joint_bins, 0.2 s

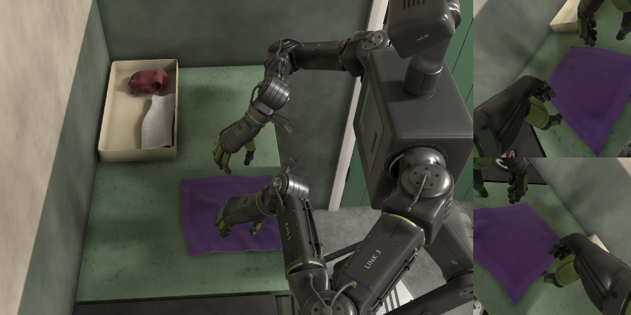R joints 54 39 -63 132 40 -88 53, 397 -76 936, 0 0 -100, 91 42 0, 40, tips 14 19 125, 21 74 126, 4 74 125, -12 75 121, -28 77 109. L joints 78 52 -89 137 44 -75 70, 387 122 936, 0 0 -100, -95 32 0, 40, tips 15 -19 125, 21 -74 125, 4 -74 125, -12 -75 121, -27 -77 109. Torso joints 426. Base. Camera 402 836 1959, 0 -68 -74, -100 0 0

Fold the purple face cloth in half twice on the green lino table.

124 124 125 123 115 125 137 106 128 128 128 128 128 128 128 128 128 128 128 128 128 128 128 122 122 126 126 115 118 145 106 128 128 128 128 128 128 128 128 128 128 128 128 128 128 128 128 128 128 128
